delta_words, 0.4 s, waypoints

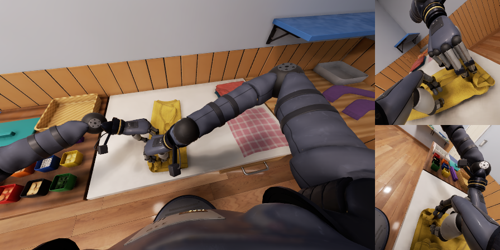R -115 476 186, -4 100 -1, -99 -4 10, 22, tips 15 28 125, 23 66 125, 6 66 125, -10 40 66, -21 39 60. L -160 494 286, 28 96 6, -92 29 -28, 13, tips 15 -33 124, 23 -61 125, 6 -61 125, -10 -40 66, -22 -39 59. Base. Head -11 53. Camera 1332, 0 80 60, 100 0 0

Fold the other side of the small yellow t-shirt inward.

R left 6 down 10 near 6 tipaway 1 ccw 4 tipright 2t500500500i500500500m500501500r500501499l500500500 L right 1 down 14 near 2 tipaway 0 open 1t500500500i500500500m500500500r500500499l501500500 B500500500
